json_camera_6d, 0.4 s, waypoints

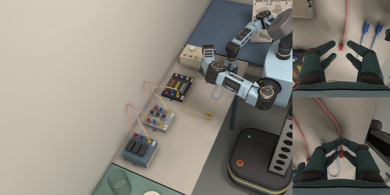R 548 -159 2075, 14 62 77, 90 24 -35, 0, tips 19 -4 130, 19 5 132, -19 11 130, -19 -10 130. L 404 -154 2073, 15 59 79, 91 24 -35, 26, tips 19 21 131, 19 -21 131, -19 -21 131, -19 21 131. Base. Camera 1615, -13 -62 -77
{"right": {"position": [0.548, -0.159, 2.075], "rotation": [0.404, -0.745, 0.531, 0.905, 0.240, -0.352], "gripper": 0.000, "thumb": [0.019, -0.004, 0.130], "index": [0.019, 0.005, 0.132], "middle": [-0.019, 0.011, 0.130], "ring": [-0.019, -0.010, 0.130]}, "left": {"position": [0.404, -0.154, 2.073], "rotation": [0.395, -0.770, 0.501, 0.906, 0.237, -0.350], "gripper": 0.026, "thumb": [0.019, 0.021, 0.131], "index": [0.019, -0.021, 0.131], "middle": [-0.019, -0.021, 0.131], "ring": [-0.019, 0.021, 0.131]}, "base": [0.000, 0.000, 0.000]}

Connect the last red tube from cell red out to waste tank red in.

{"right": {"position": [0.548, -0.159, 2.075], "rotation": [0.404, -0.745, 0.531, 0.904, 0.240, -0.353], "gripper": 0.000, "thumb": [0.019, 0.027, 0.107], "index": [0.019, -0.039, 0.090], "middle": [-0.019, -0.031, 0.095], "ring": [-0.019, 0.030, 0.095]}, "left": {"position": [0.408, -0.148, 2.083], "rotation": [0.473, -0.746, 0.469, 0.868, 0.301, -0.396], "gripper": 0.018, "thumb": [0.019, 0.017, 0.131], "index": [0.019, -0.017, 0.131], "middle": [-0.019, -0.017, 0.131], "ring": [-0.019, 0.017, 0.131]}, "base": [0.000, 0.000, 0.000]}
